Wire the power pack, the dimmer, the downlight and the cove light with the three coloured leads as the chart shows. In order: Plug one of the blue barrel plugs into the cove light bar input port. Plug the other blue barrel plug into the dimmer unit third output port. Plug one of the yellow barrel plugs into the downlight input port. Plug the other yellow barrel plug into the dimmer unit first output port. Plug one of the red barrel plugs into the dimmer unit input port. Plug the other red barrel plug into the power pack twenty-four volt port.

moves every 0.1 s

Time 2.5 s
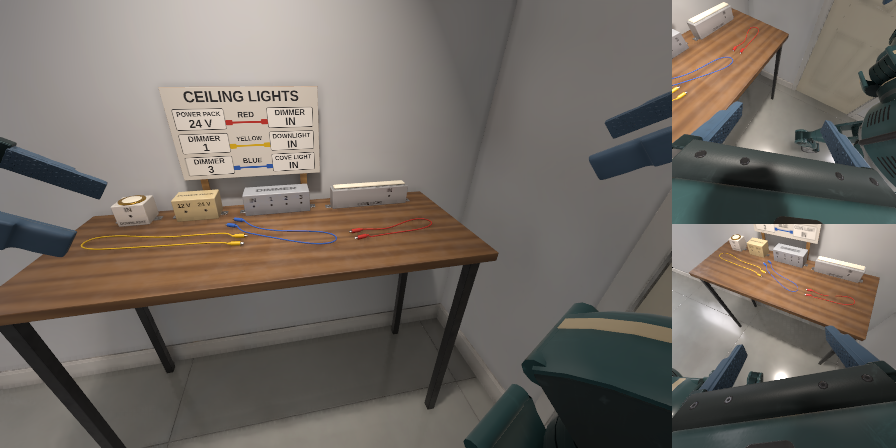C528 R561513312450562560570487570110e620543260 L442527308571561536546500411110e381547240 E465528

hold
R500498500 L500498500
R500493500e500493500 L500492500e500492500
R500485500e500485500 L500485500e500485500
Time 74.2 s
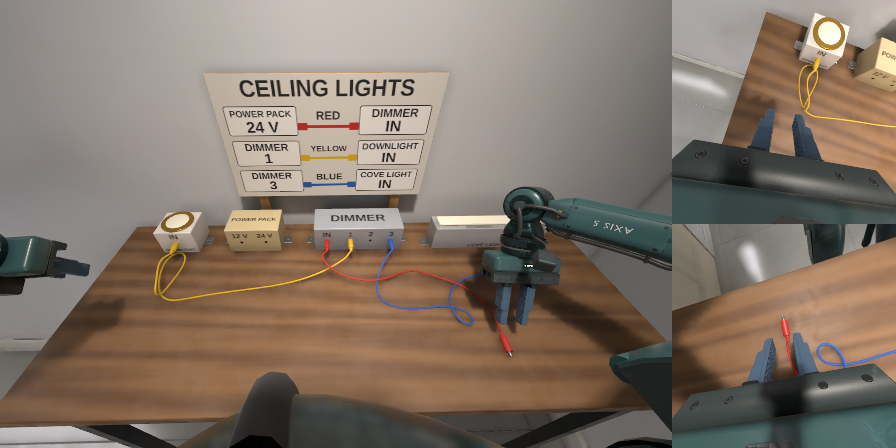C542 R582616312497585447400500506026e622550280 L388590324495587550599500510026e363544226 E488542

hold
hold
R498504495
R497510490500499500500
R498514488
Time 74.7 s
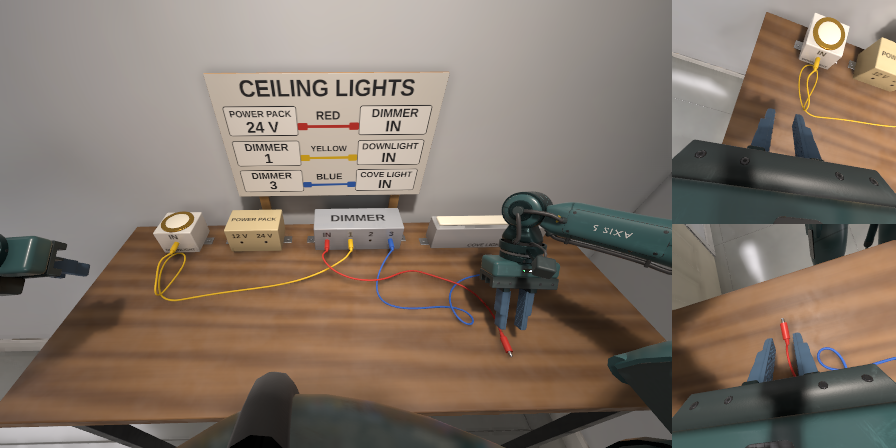C542 R581618310497585447400500505026e622550280 L388590324495587550599500510026e363544226 E488542

R498515490
R499515493
R499513496
R500510498
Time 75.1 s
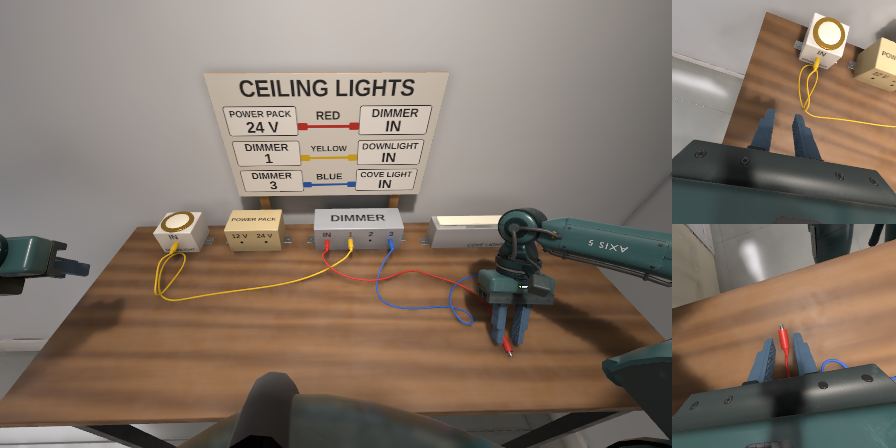C542 R580624307497585447400500505026e622552279 L388590324495587550599500510026e363544226 E488542

R500507499
hold
hold
R500502500500500500474
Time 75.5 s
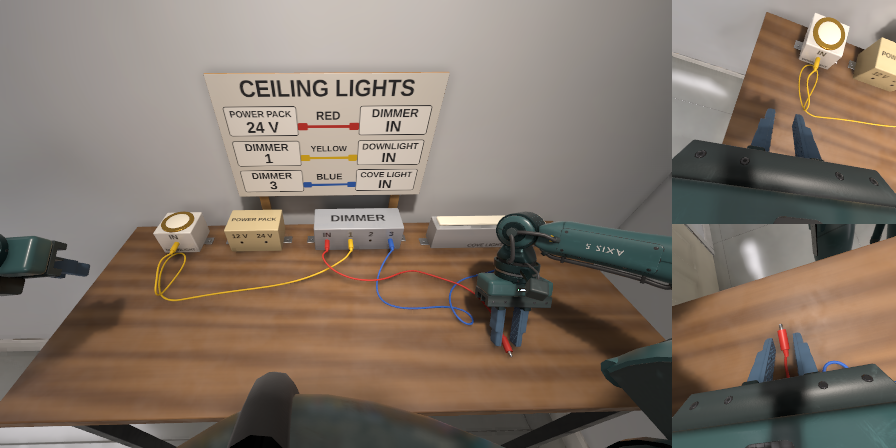C542 R580625306498585447400500505026e622552280 L388591324495587550599499510026e363544226 E488542

hold
hold
R499502500
hold
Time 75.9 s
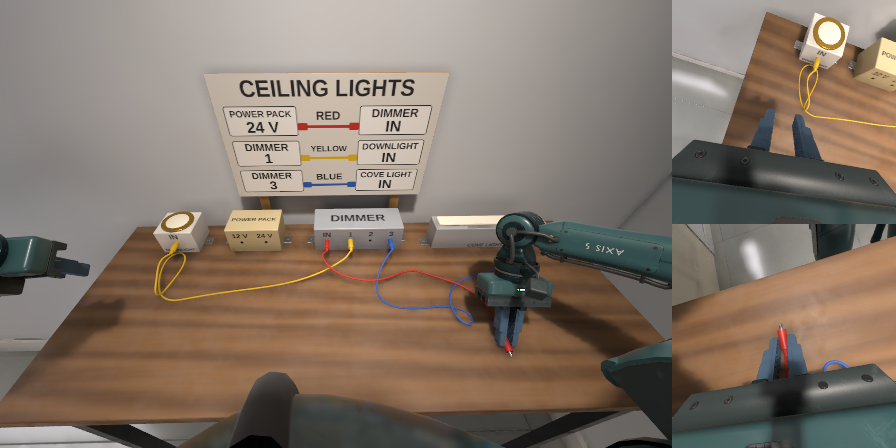C542 R581625307498585447400501505011e622552280 L388591324495587550599499510026e363544226 E488542

hold
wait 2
R497496500501504500500
R495489501501509500500
R490484503500514500500
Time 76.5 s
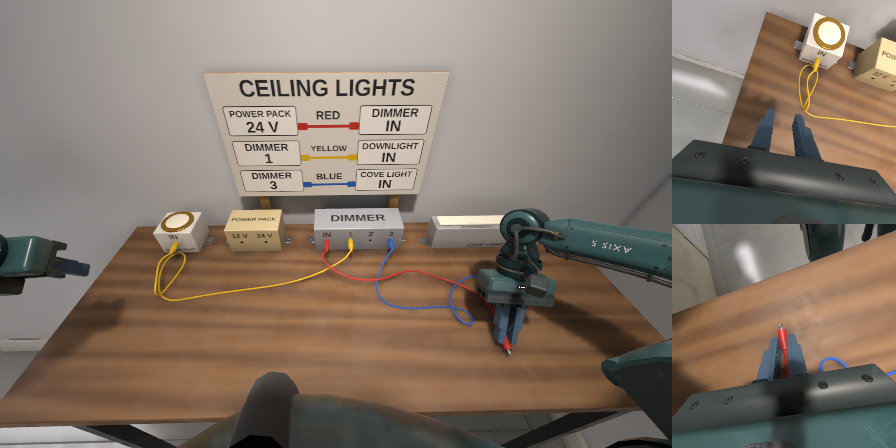C542 R579623307494585448401501513011e623551279 L388590324495587550599500510026e363544226 E488542

R485484505499516500500
R480485507500518500500
R477486507500519501500
R475489507500520501500
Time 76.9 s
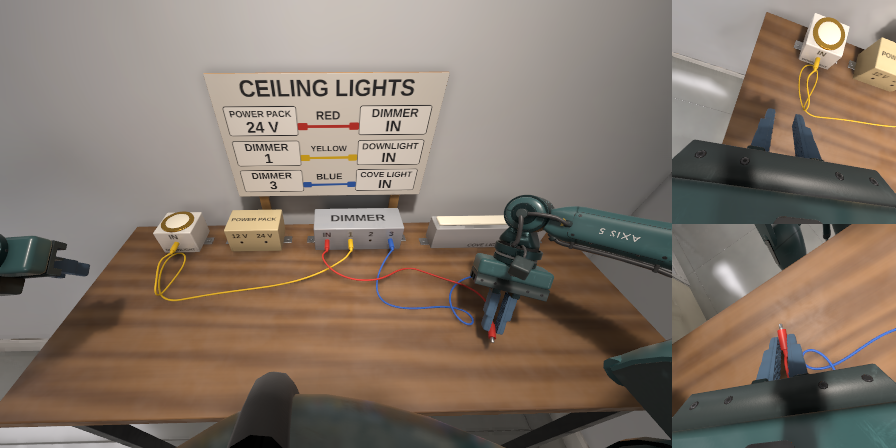C542 R571617310480585451408500538011e623550278 L388590324495587550599500510026e363544226 E488542

R474490508500520500500
R472491509500520500500
R471492509500520500500
R470493509500520501500
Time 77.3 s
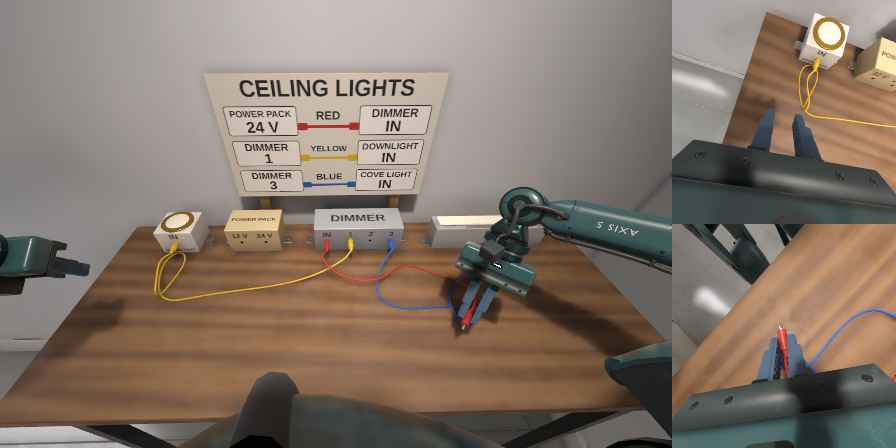C542 R559613313467585459423500563011e622550279 L388590324495587550599500510026e363544226 E488542

R470494509500520501500e498498505
R471495510500520500500
R470495510500520500500
R469496510500521500500
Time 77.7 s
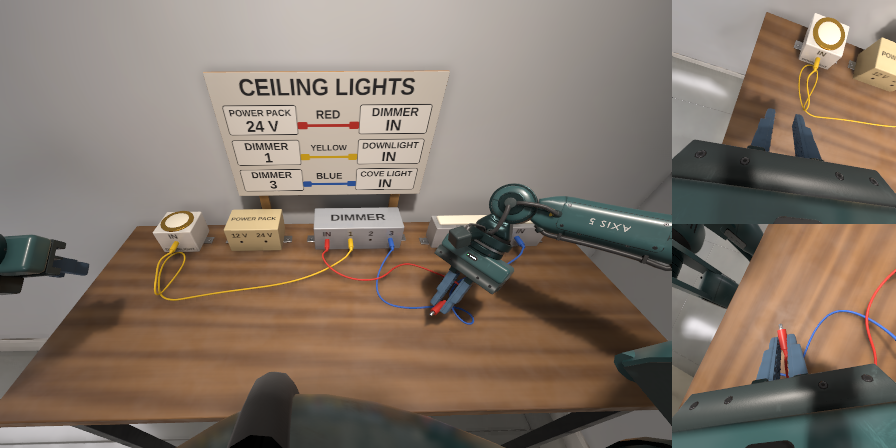C542 R547611318457585470444500583011e621550282 L388590324495587550599500510026e363544226 E488542

R470496509500520501500
R469496510500520501500
R469497510500520500500
R468497510500521500500
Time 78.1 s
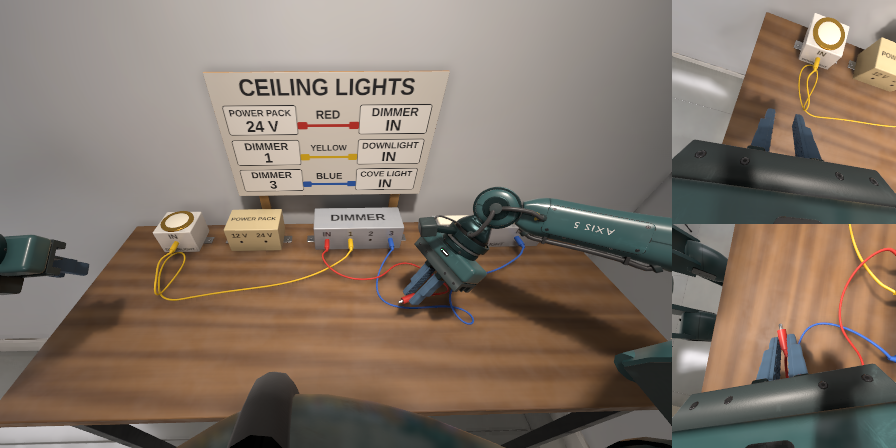C542 R535609322450585482466500594011e619552285 L388590324495587550599500510026e363544226 E488542

R469498510500521500500
R469498510500520500500
R469498511500520500500
R468498511500520501500
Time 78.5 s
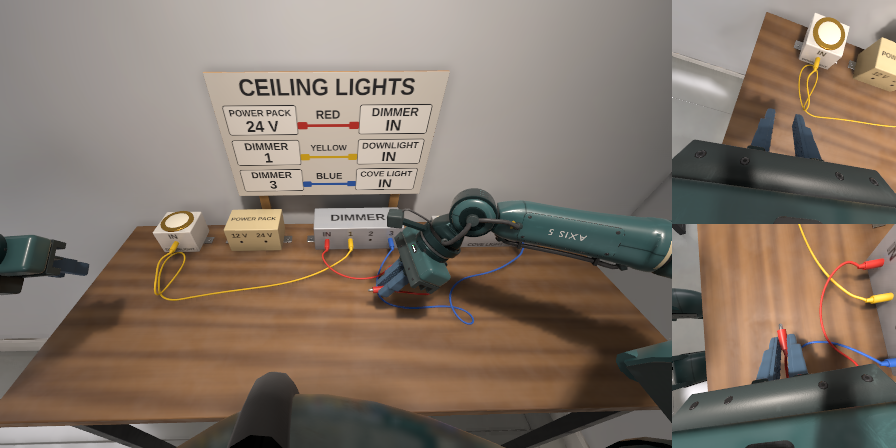C542 R521609327447585499498500600011e615554290 L388590324495587550599500510026e363544226 E488542

R469498511500520501500
R468499510500520500500
R469499510500520500500
R469500511500521500500
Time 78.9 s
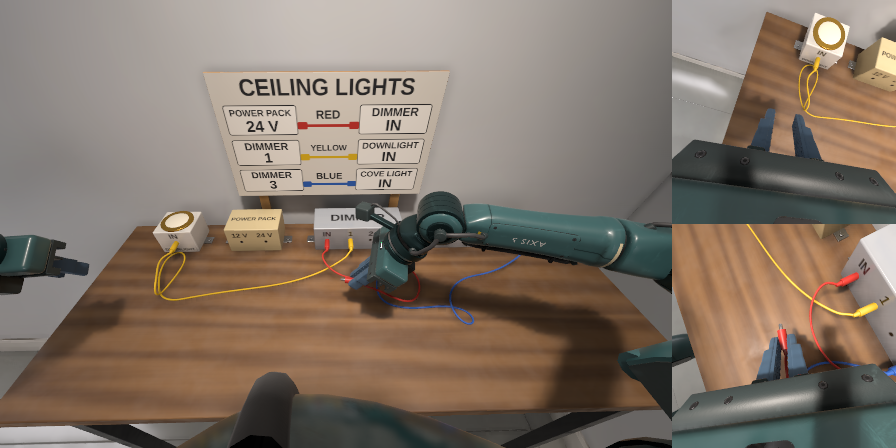C542 R509608331449585512523500597011e607559298 L388590324495587550599500510026e363544226 E488542

R469500511500521500500e472510521
R469501511499521500500e469510521
R469501511499520501500
R469501511500520501500
